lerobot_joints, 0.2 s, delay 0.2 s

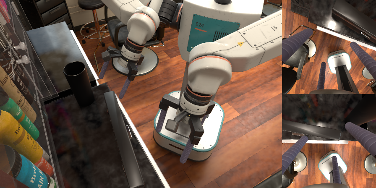R joints 146 51 53 127 -53 -103 86, 527 -251 175, 37 -28 -88, 15 -92 36, 116. L joints 142 15 45 91 -28 -70 66, 655 37 192, 26 -6 -96, -7 -100 4, 116. Torso joints 638. Camera 939 68 707, -58 -31 -76, -45 89 -2
{"right_j1.pos": 145.9, "right_j2.pos": 50.6, "right_j3.pos": 52.9, "right_j4.pos": 127.3, "right_j5.pos": -53.3, "right_j6.pos": -103.0, "right_j7.pos": 85.7, "right_grip.pos": 100, "left_j1.pos": 142.4, "left_j2.pos": 15.0, "left_j3.pos": 45.4, "left_j4.pos": 91.1, "left_j5.pos": -28.0, "left_j6.pos": -70.2, "left_j7.pos": 66.1, "left_grip.pos": 100, "t1.pos": 637.9}

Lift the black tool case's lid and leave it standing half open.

{"right_j1.pos": 142.0, "right_j2.pos": 40.5, "right_j3.pos": 53.0, "right_j4.pos": 132.6, "right_j5.pos": -69.7, "right_j6.pos": -101.4, "right_j7.pos": 95.0, "right_grip.pos": 100, "left_j1.pos": 141.3, "left_j2.pos": 13.7, "left_j3.pos": 42.5, "left_j4.pos": 95.2, "left_j5.pos": -42.1, "left_j6.pos": -54.5, "left_j7.pos": 66.7, "left_grip.pos": 100, "t1.pos": 638.0}
